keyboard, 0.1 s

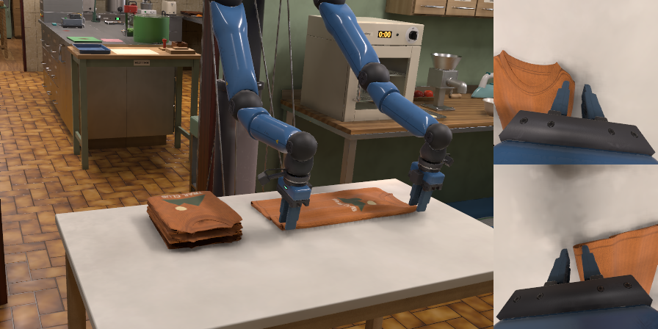R 147 612 1444, -7 99 15, -41 -16 90, 26. L 550 612 1629, -7 99 15, 41 16 -90, 26. Base. Camera 642, 2 30 95, 100 -6 0

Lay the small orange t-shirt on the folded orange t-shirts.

R> d2 r3 s6 k1 l1 L> d3 r2 s4 k1 l1
